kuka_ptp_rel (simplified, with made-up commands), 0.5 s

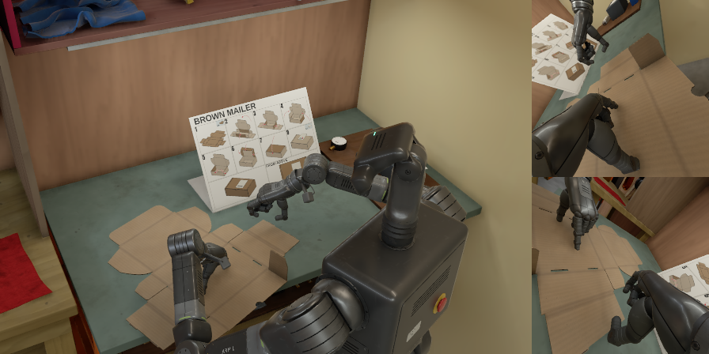R joints 35 47 -35 100 64 -58 -11, 512 -217 900, 12 9 -99, 74 65 14, 30, tips 16 16 107, 16 78 108, 6 44 75, -10 40 66, -22 39 60. L joints 42 18 -41 87 61 -78 -36, 479 30 863, 1 1 -100, -23 97 1, 70, tips 16 10 122, 15 -106 124, 6 -44 75, -10 -40 66, -21 -39 60. Torso joints 327. Base. Camera -401 859 2097, 52 -61 -59, -75 -67 3

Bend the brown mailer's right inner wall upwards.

R: PTP_REL {A1 4.11, A2 -3.78, A3 -2.66, A4 -14.25, A5 4.30, A6 -0.93, A7 -14.37}
R: GRIP(30.4)
L: GRIP(54.6)
